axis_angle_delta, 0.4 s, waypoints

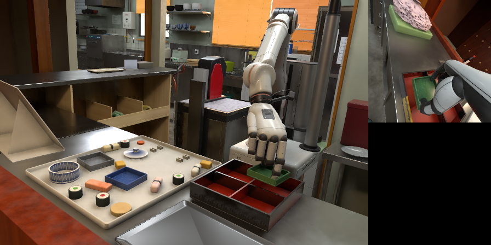R 446 182 1020, 0 -2 -100, 72 69 -1, 40, tips 25 32 173, 21 125 178, 9 62 106, -14 57 94, -30 55 85. Base. Camera 1295 524 1407, -75 -60 -28, -64 77 5

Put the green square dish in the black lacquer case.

position: -0.8 2.5 -0.2; rotation: 0.53 0.09 0.84 1.8; gripper: 10.0; thumb: 0.1 -3.9 -0.1; index: -0.1 3.9 -1.0; middle: 0.0 0.0 0.1; ring: 0.0 0.0 0.1; little: 0.1 0.0 -0.1
base: 0.0 0.0 0.1
